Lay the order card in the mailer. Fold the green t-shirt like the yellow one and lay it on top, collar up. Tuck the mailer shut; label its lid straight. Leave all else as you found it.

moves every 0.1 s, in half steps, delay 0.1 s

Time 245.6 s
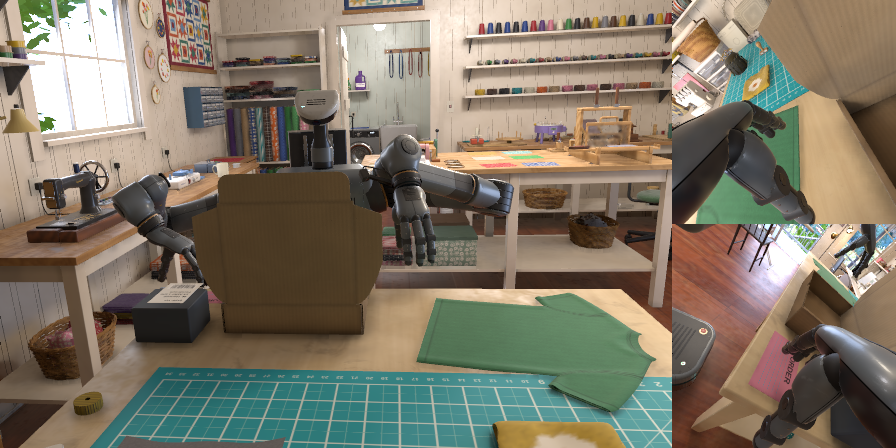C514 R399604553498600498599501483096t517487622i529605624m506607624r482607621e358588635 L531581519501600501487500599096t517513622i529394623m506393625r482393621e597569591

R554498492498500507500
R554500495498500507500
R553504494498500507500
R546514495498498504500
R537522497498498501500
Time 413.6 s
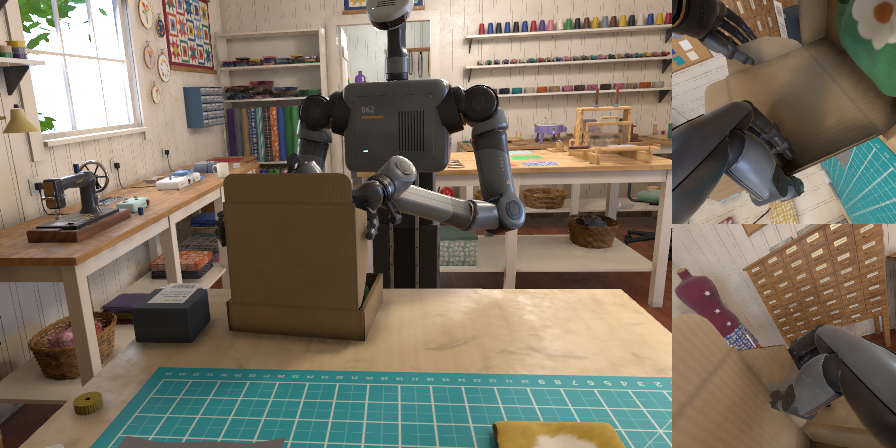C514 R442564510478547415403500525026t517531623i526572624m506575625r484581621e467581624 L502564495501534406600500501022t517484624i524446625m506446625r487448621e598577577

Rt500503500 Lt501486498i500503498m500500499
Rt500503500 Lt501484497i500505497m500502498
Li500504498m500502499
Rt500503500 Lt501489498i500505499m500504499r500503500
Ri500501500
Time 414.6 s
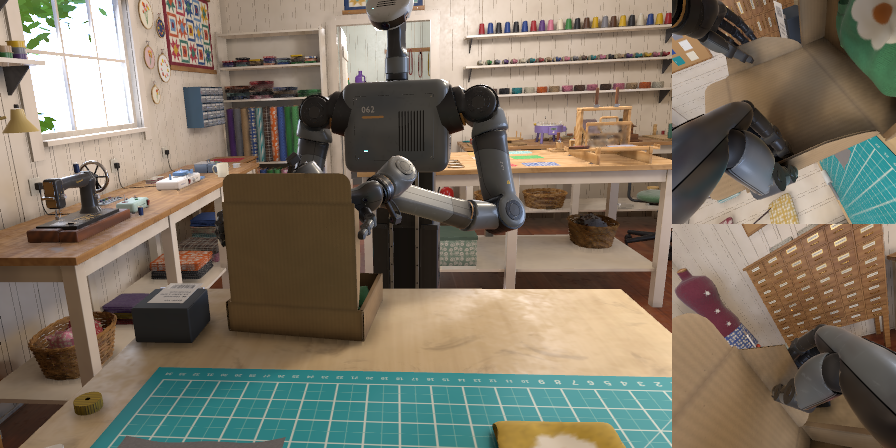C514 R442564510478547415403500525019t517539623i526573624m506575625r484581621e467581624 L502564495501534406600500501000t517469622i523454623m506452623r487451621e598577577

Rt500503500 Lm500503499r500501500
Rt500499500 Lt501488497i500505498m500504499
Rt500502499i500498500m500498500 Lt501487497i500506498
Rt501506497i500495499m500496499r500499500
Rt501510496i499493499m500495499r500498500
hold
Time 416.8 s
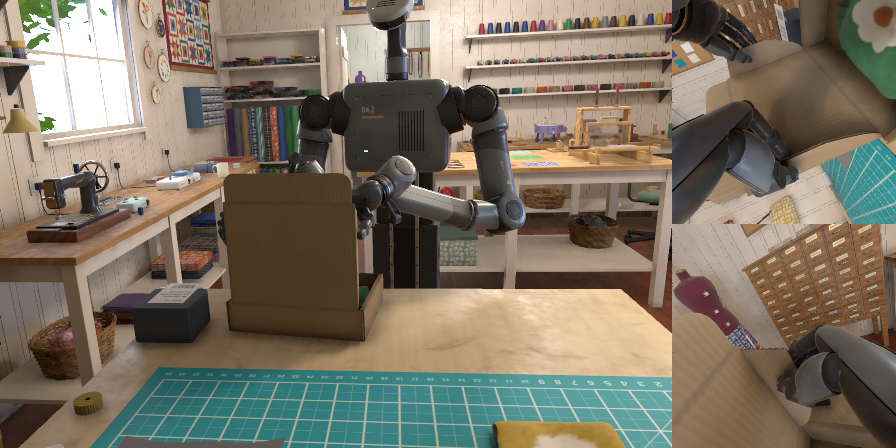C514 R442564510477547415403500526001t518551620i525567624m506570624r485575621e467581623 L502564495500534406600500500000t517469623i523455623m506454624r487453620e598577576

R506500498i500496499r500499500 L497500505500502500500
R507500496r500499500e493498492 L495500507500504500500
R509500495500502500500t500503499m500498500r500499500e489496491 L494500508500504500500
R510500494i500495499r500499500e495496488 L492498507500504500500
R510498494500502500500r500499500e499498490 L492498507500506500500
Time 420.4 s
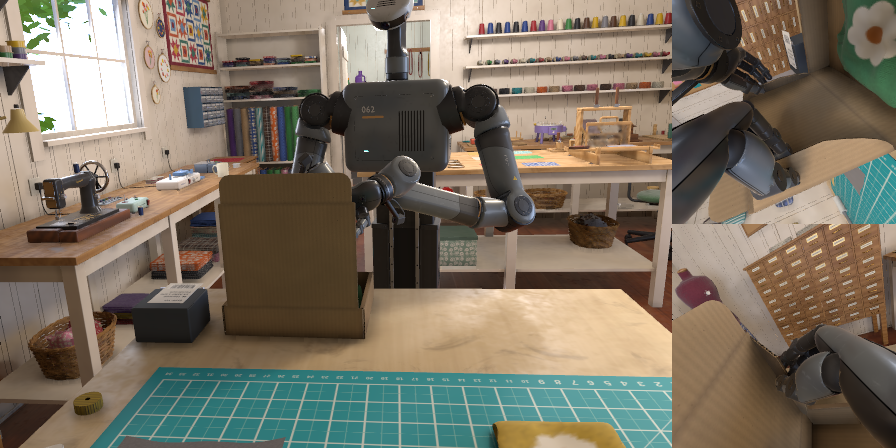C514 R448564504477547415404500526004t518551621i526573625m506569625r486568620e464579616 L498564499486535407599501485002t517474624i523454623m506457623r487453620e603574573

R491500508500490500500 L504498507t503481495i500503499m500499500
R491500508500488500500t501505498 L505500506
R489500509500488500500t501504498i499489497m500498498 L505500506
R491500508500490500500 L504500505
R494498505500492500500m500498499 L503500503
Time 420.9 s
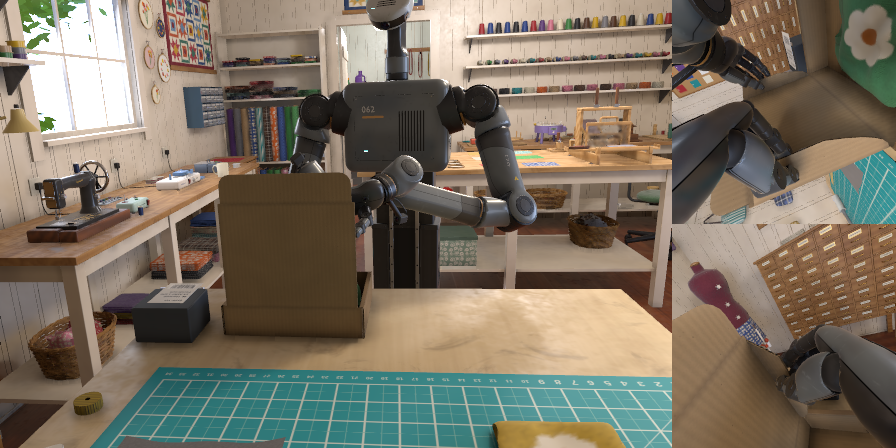C514 R445564506485547413402500517001t518551620i526570625m506568624r486568620e461579622 L499564500486534407599500485000t517471623i523453624m506455623r487453620e604575574

R497498503t501505498
Rm500500501 L500498503
R501498502500498500500
hold
Rm500499500
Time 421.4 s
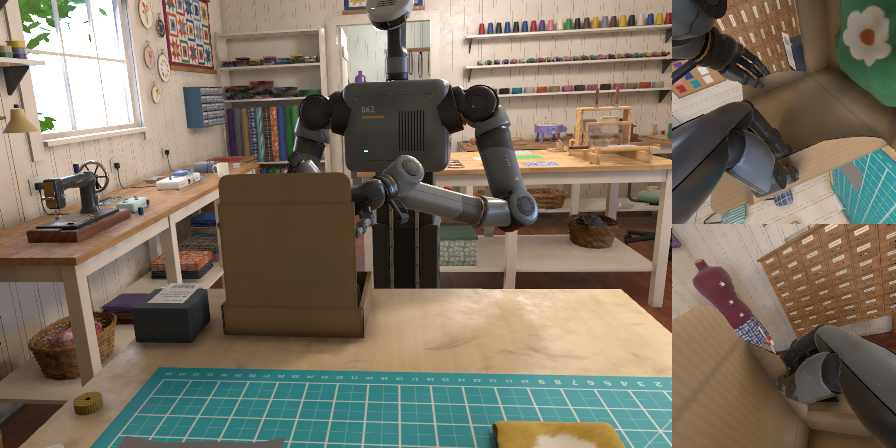C514 R444564507488547413401501515001t518551620i526569624m506568624r486568620e459579624 L500564500486534407599500485000t517470623i523453624m506455624r487453620e605575574

Rt501503499i499494499 Lt502490498i500503499
R500498500t500501500i500499500m500499500 L501500502t500498500i500501500m500501500
R497498500t500499500i500501500m500501500r500501500 Lt500501500i500499500m500499500r500499500
R494500500t500498500i500501500m500502500r500502500 L503500500t500501500i500498501m500498500r500498500
R493500501t500498500i500502500m500503500r500503500 Lt500501499i500497501m500497500r500497500
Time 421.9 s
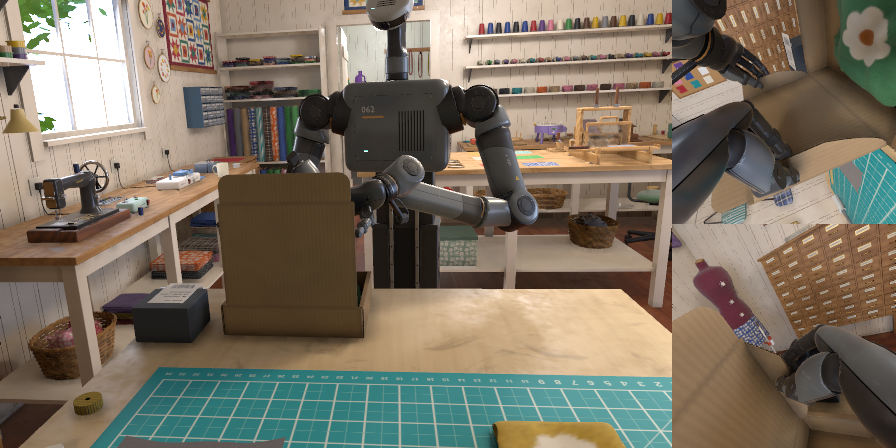C514 R444564507488547413401501514003t518550621i526571625m506569624r486568620e459579624 L500564500486534407599500485002t517473624i523455623m506454624r487453620e605575575

R493500501t500497500i500502500m500503500r500503500 L503498500t501501499i500495501m500497500r500497500
R494500502t500488501i501507500m500507500r499507500 Lt501504499i501489501m500490500r499492500
R495500504t499474503i501512500m500513500r499512500e491498505 L503500503t500510500i502480502m500481501r498481502
R497500508t499471503i501514500m500515500r499513501 L502500509t500516500i502478501m500476502r498477501
R498498515t499478502i501508500m500509500r499513500 L502500514t500521499i502481500m500477501r498478500
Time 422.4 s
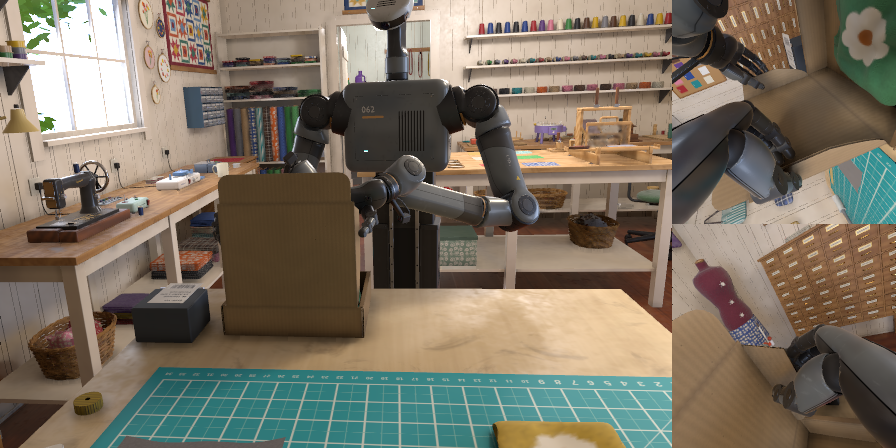C514 R442564507488547413401500514031t517532623i527581625m506580625r485579621e458579625 L501564501486534407599500485025t517481623i525440625m506439624r486439621e606575575

R500498521t500488500i500502500m500501500r499506500 L504500520t500520499i502479499m500484500r499487500
R501498526t500494500i500497500m500497500r500501500 L510500526t499509500m500487500r499487500
R507494529500498503500i500496500r500496500 L515500529501498502500t499500501m500493500
R510492536501496504500i500496500m500497500r500495500 L522502537508496503500t500495501m500496500
R516486539504494507500i500496500m500497500r500495500e489498536 L527504537515492505500t500494500
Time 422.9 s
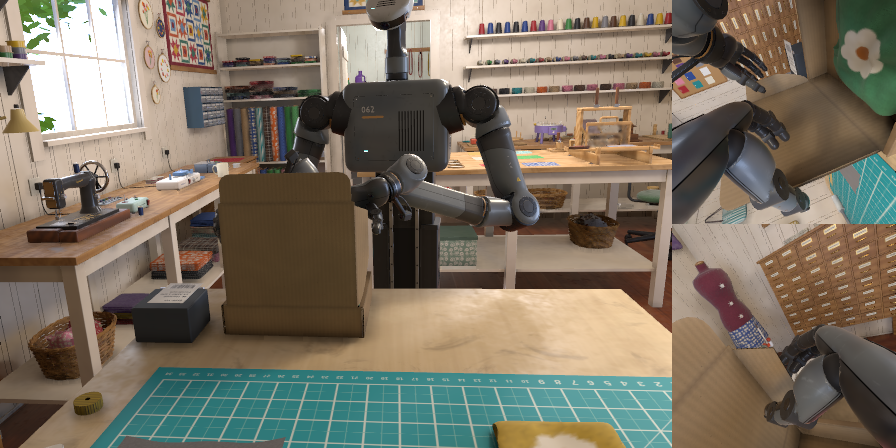C514 R443563514488547413401499513052t517515624i527584625m506583625r484585621e458579631 L503564507486536408599501486066t517499624i527416624m506416625r484416621e608576579

R521480533508488512500i500496500m500497500r500496500 L531506526521490508500t500494500
R521478518508484515500m500497500r500496500 L527508513521490508500
R514486507505490509500i500497500 L517506504512494505500
hold
Lt500499500
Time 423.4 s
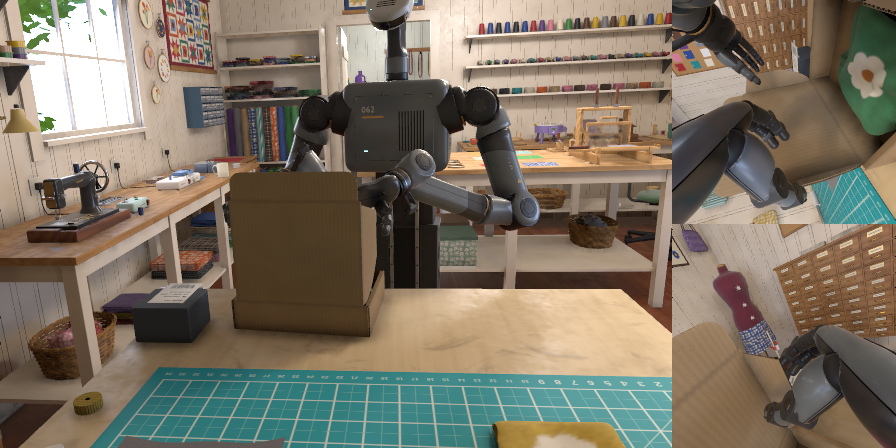C514 R447559520491551414401490504048t517515624i527580625m506579625r485579621e454578637 L509566513490548413599509493060t517492624i527416624m506415625r484415621e610578586

hold
Ri500500499
hold
R499500498499500498500 L502498499500502500500
R496500498496500498500 L503496495497508500500
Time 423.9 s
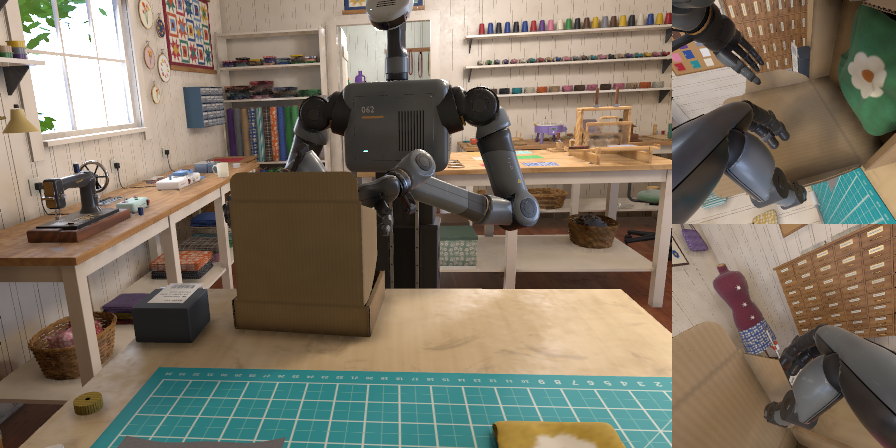C514 R447559520492551414401491504048t517515624i527580624m506579625r485579621e454578637 L509566512490548413599509493060t517492624i527416624m506415625r484415621e610578586

R496500498495498497500i500501501 L505492493493514498500
R493500498493498495500 L506490489490518498500
R492498497490498495500 L508488488489522499500
R492498497490498495500i500499500 L508488488489524499500
R492500497490496495500i500498500 L505488488487526498500
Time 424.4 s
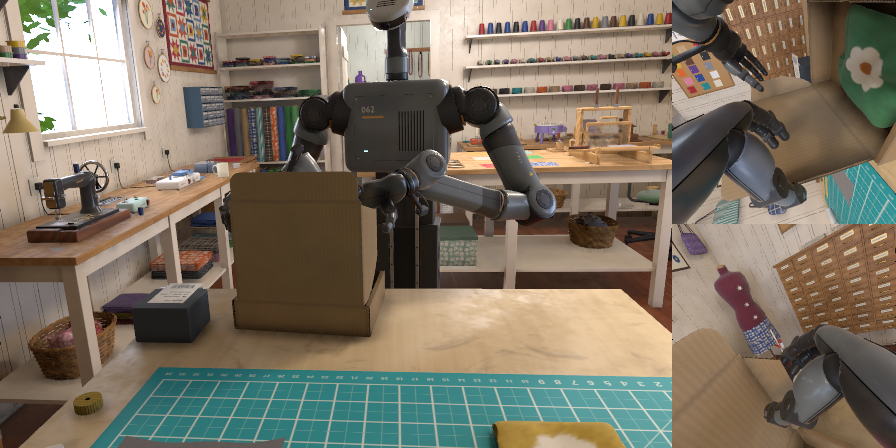C514 R445559519495545411400495503049t517515624i527581625m506579625r485579621e454578639 L510564510477541412597506477060t517492624i527415624m506415625r484415621e618573581

R492500497490496495500 L505490488487524498500
R490500498490496495500 L505488488487524498500
R492500497490494495500 L504488486489526499500
R493500495489488496500e486490523 L500488484490526501500
R495502494487482498500e478486530 L494488481491524502500
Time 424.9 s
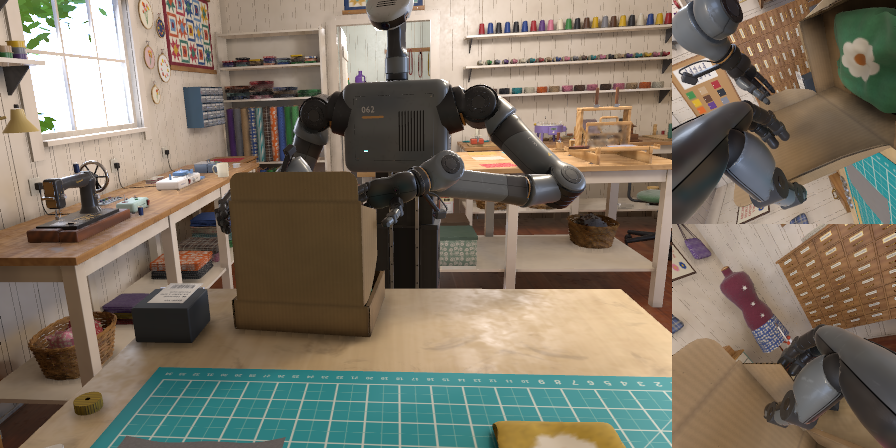C514 R443559518502537407400500498048t517515624i526579625m506579625r485579621e454577642 L510560507457531416589501455060t517492624i527415624m506415625r484415621e631559570

R495502494487478498500e478484533 L490486479494524502500
R495502494487476498500e480484531 L487488482497522503500
R500500494489476499500 L484488488497518503500
R507502496492478499500 L479494497498514501500
R513500497494484500500 L476496505
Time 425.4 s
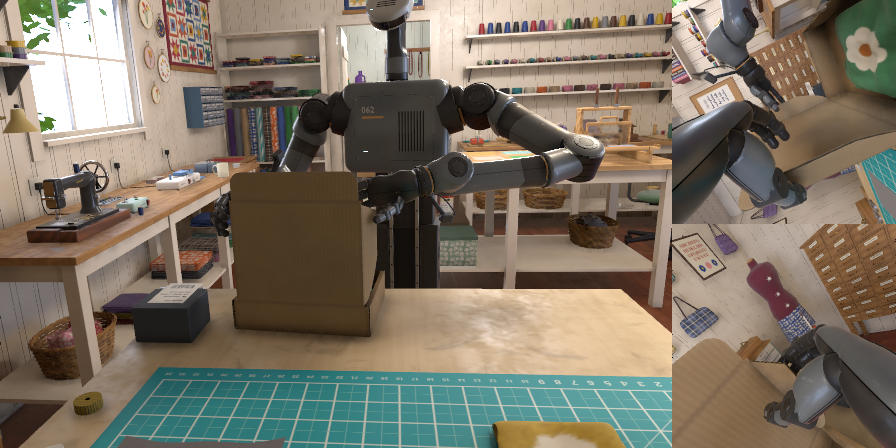C514 R444559516522527406403500477048t517515624i526579625m506579625r485579621e448573650 L506557503441526424579500438060t517492624i527415624m506415625r484415621e636541557

R514500498497490500500 L472498511
R513498499 L475498514
R511500498500496500500 L481498511500498500500
L487498506t500497500
R504500499 Lt500495500
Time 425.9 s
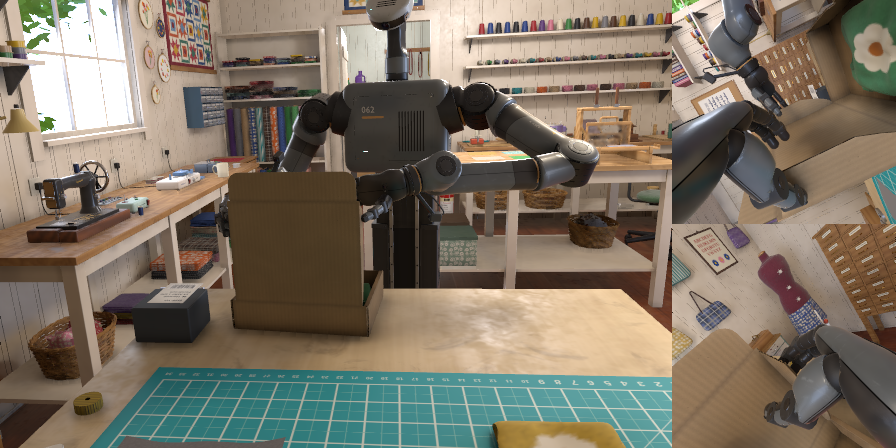C514 R447559515529525408405500470049t517515624i527581625m506579625r485579621e447572652 L501557505440527425578500438063t517495624i527415624m506415625r484415621e631543555

Ri500497499
Lt500494500
Ri500496499 Lt500494500
Lt500494500
Ri500496500 Lt500494500
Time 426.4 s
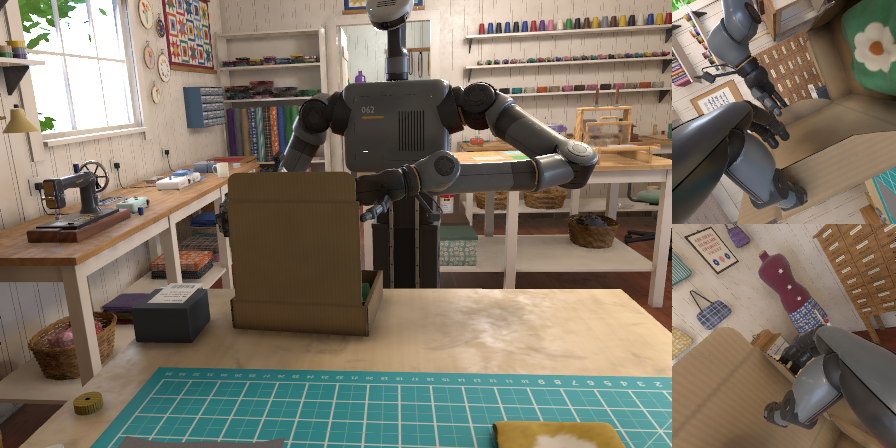C514 R447559515529526408405500470049t517515624i527580624m506579625r485579621e447572652 L500557505440527424578500438062t517493624i527415624m506415625r484415621e631544555

Lt499494500
Ri500496500 Lt499493500
Ri500495500
hold
hold
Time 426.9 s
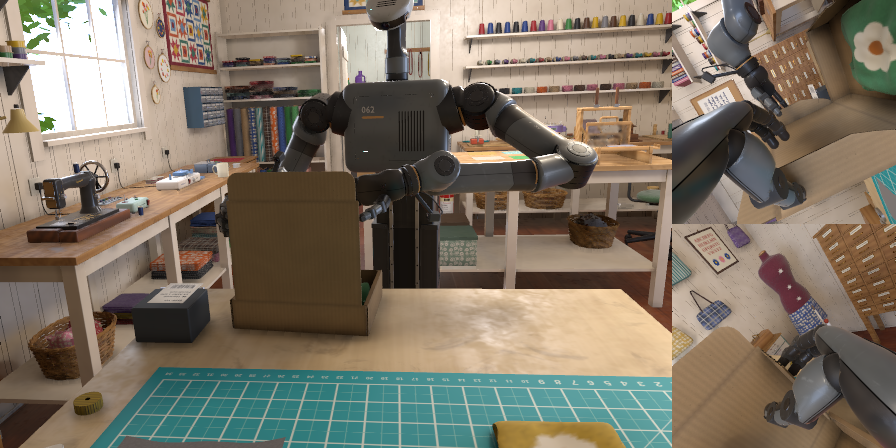C514 R447559515529525408405500470048t517515624i527580624m506579625r485579621e447572652 L500557505440527424578500438060t517491624i527415624m506415625r484415621e631544555

hold
R502500506 L499502508
R503502513500498500500 L500502516498502501500
R503504519499498498500 L504504523
R504506523499496498500e502492527 L505506527496502501500
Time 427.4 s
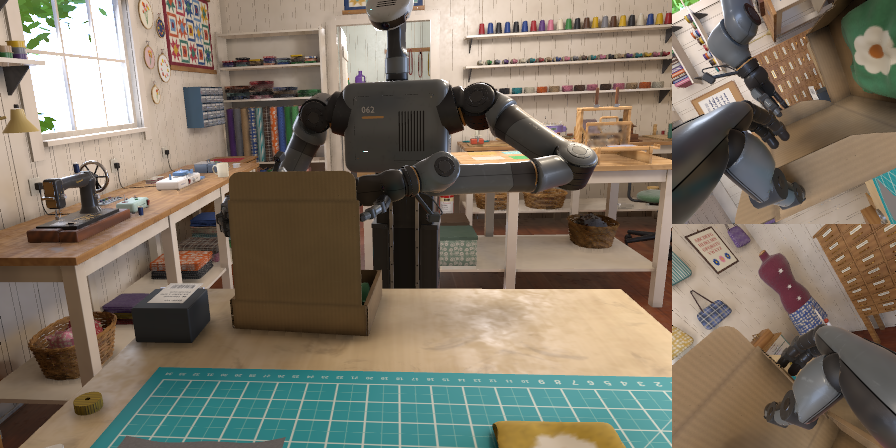C514 R447559517529525408405500470048t517515624i526579624m506579625r485579621e448572653 L500557507440526425578500437059t516491624i527415624m506415625r484415621e631545556

R504506526e504490531 L504508529t501495500
R504508526497496500500i500496501e509492532 L504508529497502503500
R503510524 L504510529t501496500
R504512523499498498500 L504512529
R504510523499498498500 L504512526498500501500
